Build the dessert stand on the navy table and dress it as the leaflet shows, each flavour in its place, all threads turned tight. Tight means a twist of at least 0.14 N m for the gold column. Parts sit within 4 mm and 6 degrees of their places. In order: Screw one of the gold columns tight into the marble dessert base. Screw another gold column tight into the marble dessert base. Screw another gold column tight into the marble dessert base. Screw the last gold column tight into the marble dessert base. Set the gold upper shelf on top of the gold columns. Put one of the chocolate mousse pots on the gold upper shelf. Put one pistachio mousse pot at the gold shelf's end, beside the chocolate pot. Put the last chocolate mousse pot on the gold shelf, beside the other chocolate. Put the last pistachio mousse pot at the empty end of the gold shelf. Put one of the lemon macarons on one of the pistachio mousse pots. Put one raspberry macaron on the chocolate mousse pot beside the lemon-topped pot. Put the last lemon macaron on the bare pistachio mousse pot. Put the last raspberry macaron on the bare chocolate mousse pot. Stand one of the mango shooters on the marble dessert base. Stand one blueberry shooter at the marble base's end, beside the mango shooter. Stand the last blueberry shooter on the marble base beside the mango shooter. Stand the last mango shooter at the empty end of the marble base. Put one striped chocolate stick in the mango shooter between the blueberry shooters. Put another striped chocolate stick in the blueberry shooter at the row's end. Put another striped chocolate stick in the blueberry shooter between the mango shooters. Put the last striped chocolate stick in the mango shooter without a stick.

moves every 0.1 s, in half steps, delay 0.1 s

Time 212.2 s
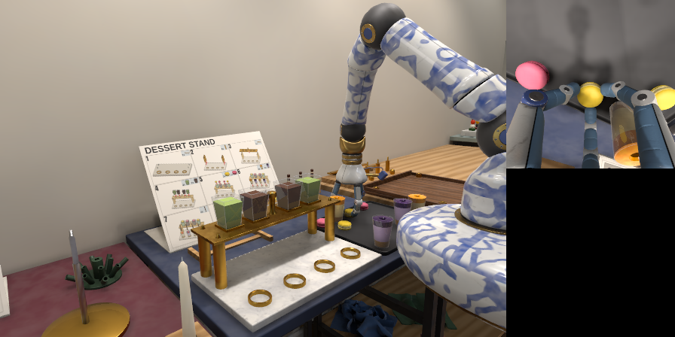C513 R572595505500600501422500437033t500475647i520512646m479512646e573470451

R498434498
R492406491
R487396484e518450439
R479392476e521452432
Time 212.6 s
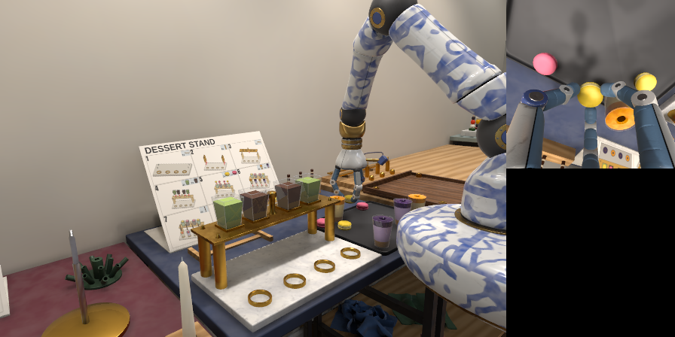C513 R571580504499600501422500437033t500475647i520512646m479512646e576464445

R472396465e525454432
R464402456e529458431
R457408448
R449416441
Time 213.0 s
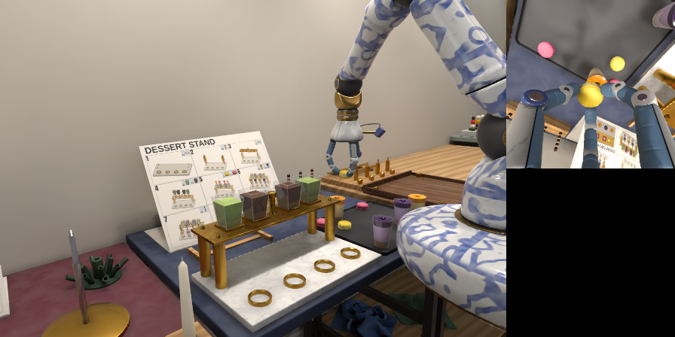C513 R563557494499600502422500437033t500475647i520512646m479512646e583451427

R445424434
R440434429
R437440423
R434446420
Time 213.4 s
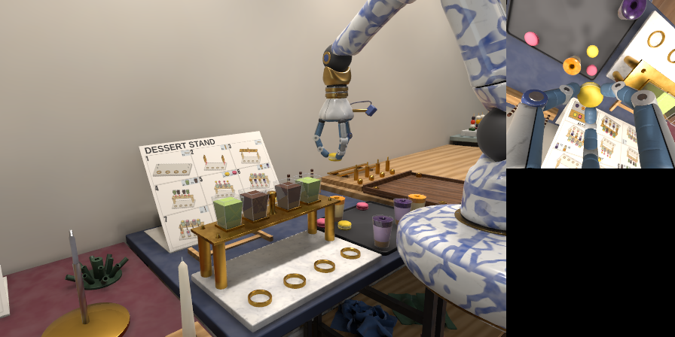C513 R553544482499600502422500437033t500475647i520512646m479512646e590447419

R432452418
R430464416
R432478418
R445500432
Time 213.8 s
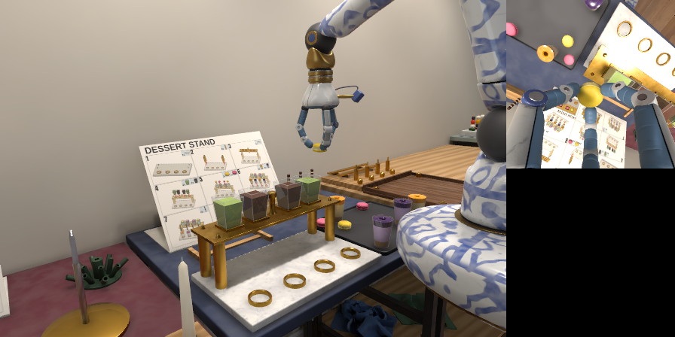C513 R539535465499600502422501437033t500475647i520512646m479512646e595444412

R459522449e476506484
R475542468
R486552482
R495536495
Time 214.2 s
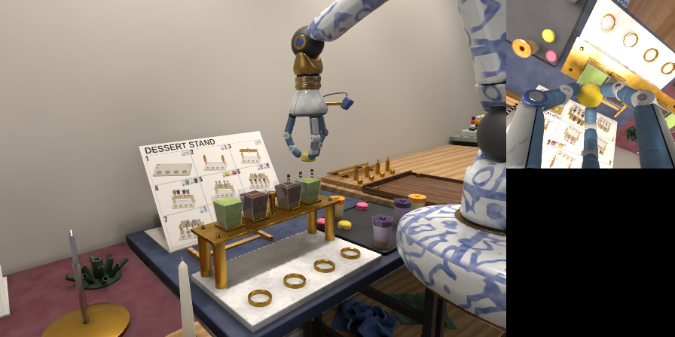C513 R531542455500600501422500437033t500475647i520512646m479512646e590446409

R500514500
hold
hold
R500512500
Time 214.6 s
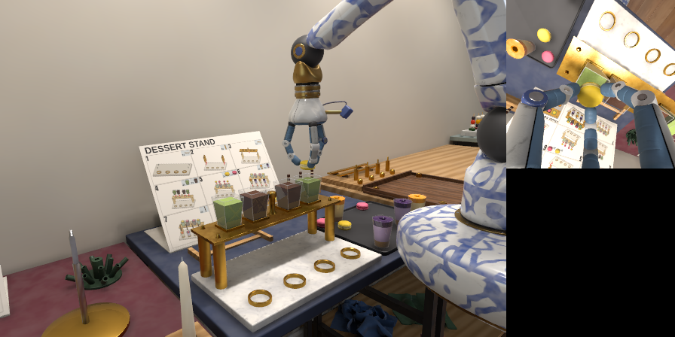C513 R531544455499600501422500437033t500475647i520512646m479512646e589446409

R500526500
R500528500
R502522500t500503498m502498499
R502512500
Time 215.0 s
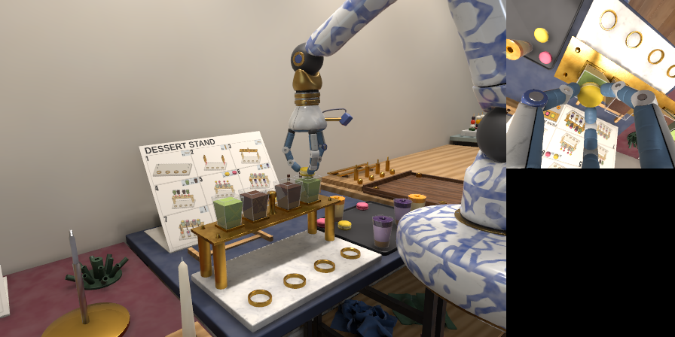C513 R531548455499600501422500437033t500475647i520512646m479512646e587447409

R500504500
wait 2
Rt500502499i498499499
Rt500501500i499500500m501499500
R500500500500498500500t500499500i501500500m499500500
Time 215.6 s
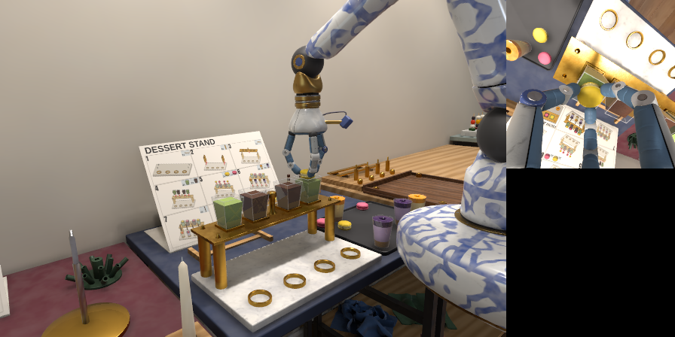C513 R531549455499600501422500437033t500475646i520512646m478512646e586447409

Rt500499500i501501500m499501500
Rt500498500i502501500m498501500
hold
Ri503501500
